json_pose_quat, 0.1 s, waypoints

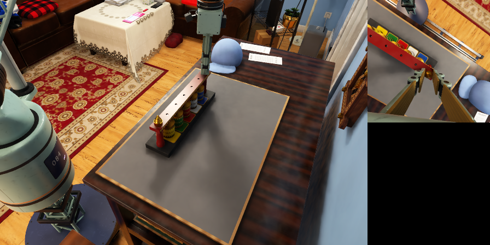R 713 300 164, 0 0 -100, 7 100 0, 27. Camera 622 -562 707, 0 70 -71, 100 0 0
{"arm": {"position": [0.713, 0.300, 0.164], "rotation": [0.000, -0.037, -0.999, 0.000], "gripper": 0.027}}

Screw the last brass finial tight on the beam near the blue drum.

{"arm": {"position": [0.713, 0.300, 0.165], "rotation": [0.000, -0.283, -0.959, 0.000], "gripper": 0.019}}
